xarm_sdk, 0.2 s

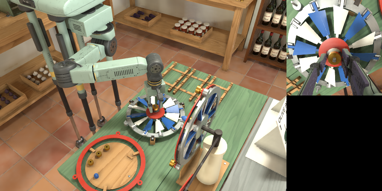R 623 -118 87, 1 0 -100, -63 -77 0, 38. Base. Camera 1052 -776 907, -44 58 -69, 82 56 -5
arm.set_servo_cartesian([623.2, -118.1, 87.3, -179.9, -0.3, -39.3])
arm.set_gripper_position(271)
base.move(0.0, 0.0, 0.0)

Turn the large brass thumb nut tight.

arm.set_servo_cartesian([623.2, -118.1, 87.3, -180.3, -0.5, -8.7])
